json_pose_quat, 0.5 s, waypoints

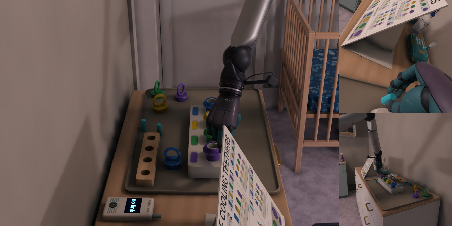R 537 260 116, 1 0 -100, 38 93 0, 8, tips 14 33 124, 24 56 126, 6 56 125, -10 40 60, -21 39 54. Base. Camera 665 1368 839, 2 -87 -48, -100 0 -4
{"arm": {"position": [0.537, 0.260, 0.116], "rotation": [0.005, 0.193, 0.981, 0.001], "gripper": 0.008, "thumb": [0.014, 0.033, 0.124], "index": [0.024, 0.056, 0.126], "middle": [0.006, 0.056, 0.125], "ring": [-0.010, 0.040, 0.060], "little": [-0.021, 0.039, 0.054]}, "base": [0.000, 0.000, 0.000]}

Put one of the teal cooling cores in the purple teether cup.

{"arm": {"position": [0.573, 0.202, 0.150], "rotation": [0.003, 0.050, 0.999, 0.001], "gripper": 0.000, "thumb": [0.016, 0.046, 0.120], "index": [0.022, 0.048, 0.123], "middle": [0.006, 0.052, 0.123], "ring": [-0.010, 0.041, 0.057], "little": [-0.021, 0.040, 0.052]}}
